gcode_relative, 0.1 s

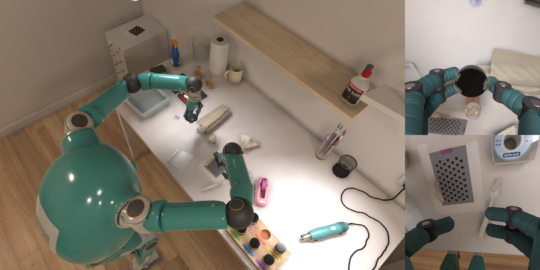R 502 -194 112, 6 19 -98, -8 -98 -20, 36, tips 0 -30 130, 12 23 130, -12 23 130. L 585 121 124, -1 1 -100, 99 17 -1, 32, tips 0 25 145, 12 -25 146, -12 -24 146. Base. Camera 7 -601 1305, 38 42 -82, 77 -64 3

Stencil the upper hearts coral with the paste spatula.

T1 G91 G1 X-3.4 Y-6.0 Z1.8 A-2.2 B1.1 C-3.8 S29.9
T1 M100 (thumb) 0.0 2.0 -0.5
T2 G91 G1 X0.0 Y0.0 Z0.0 A0.0 B0.0 C0.0 S17.4
